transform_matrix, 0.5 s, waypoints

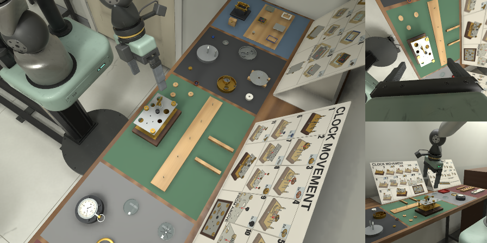R 404 68 1042, 32 -11 -94, 92 -22 33, 110. Base. Camera 693 -234 1586, -23 39 -89, 85 53 1
matrix: 0.241 0.918 0.315 0.404 0.970 -0.215 -0.114 0.068 -0.037 0.333 -0.942 1.042; gripper: 0.110
base: 0.000 0.000 0.000

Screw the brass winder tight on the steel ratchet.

matrix: 0.244 0.885 0.397 0.396 0.969 -0.204 -0.141 0.068 -0.043 0.419 -0.907 1.056
